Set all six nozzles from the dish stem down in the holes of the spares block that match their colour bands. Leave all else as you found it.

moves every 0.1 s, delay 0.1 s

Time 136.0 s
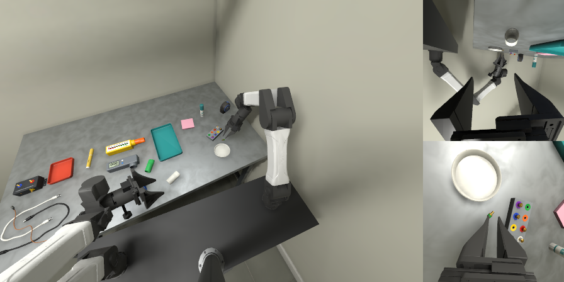C556 R514665370453587483431476568016 L444645290578527557437521575075

R500498501479538496500
R500500501482532496500
R500503501486526497500
R500506501490518498500
R500508500494512499500
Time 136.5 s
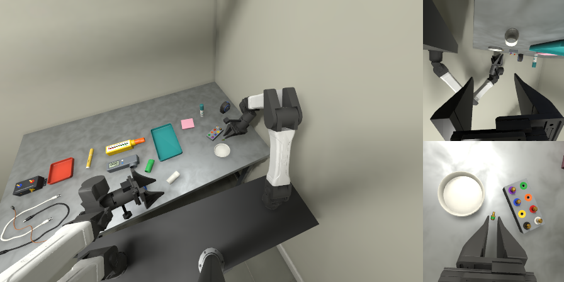C556 R515667370451586483471502596016 L444645290578527557437521575075

R499507500497506500500
R499506501
R499504501500501501500
hold
hold
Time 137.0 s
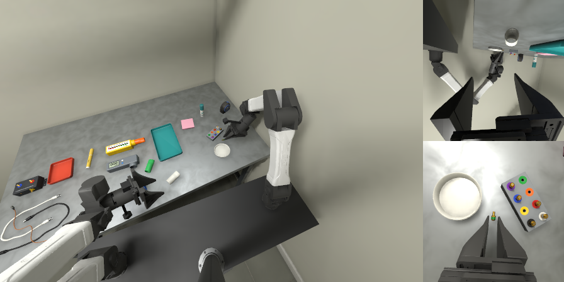C556 R515669371451586484476504597016 L444645290578527557437521575075

hold
R498506500
R497511499500502501500
R498512499
R499510500
hold
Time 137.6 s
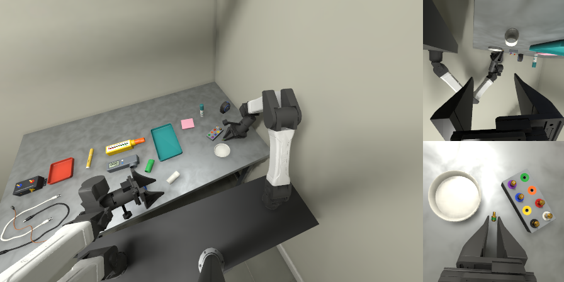C556 R514672370450585485477504597016 L444645290578527557437521575075

hold
R500505500500500499497
hold
R500505501500500499497
hold
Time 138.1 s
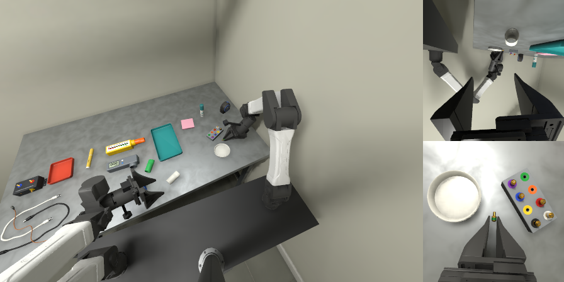C556 R514672370449585484477504597011 L444645290578527557437521575075

R500505501500500499497
hold
hold
hold
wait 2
R500497501
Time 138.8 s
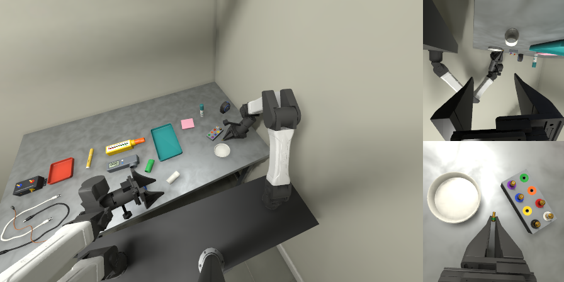C556 R514672370448584484477505597008 L444645290578527557437521575075

R499488501501499500500
R498480501504495499500
R497476502510490499500
R493481503518483498500
R489487504524476496500
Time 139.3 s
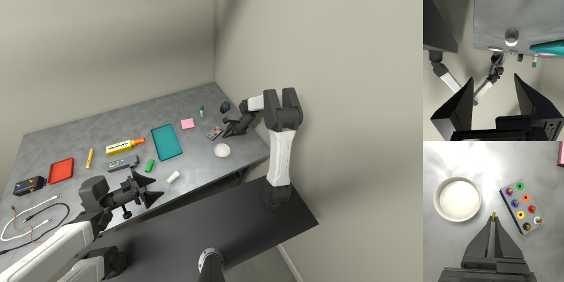C556 R512665371450586488466494594008 L444645290578527557437521575075

R486492505530469495500
R485493506535465493500
R484494507538463492500
R483495507538463491500
R483495507537464491500
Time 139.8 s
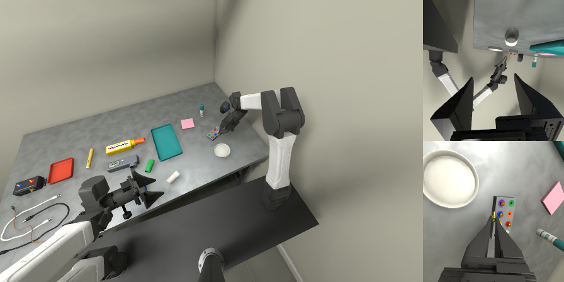C556 R505662373459591512423459549008 L444645290578527557437521575075

R483495507536464490500
R483494507537465489500
R483495507537467488500
R483495507537469487500
R483496508535473487500
